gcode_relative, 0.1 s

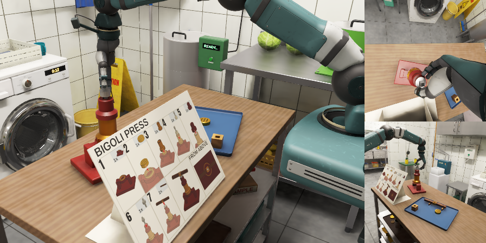R 678 212 263, -43 40 -81, 63 -51 -58, 39, tips 15 20 125, 21 74 126, 4 74 125. Base. Camera -86 809 617, 56 -70 -44, -78 -63 3

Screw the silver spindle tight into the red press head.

G91 G1 X-0.1 Y1.7 Z-0.1 A-0.8 B-0.5 C11.7 S39.0
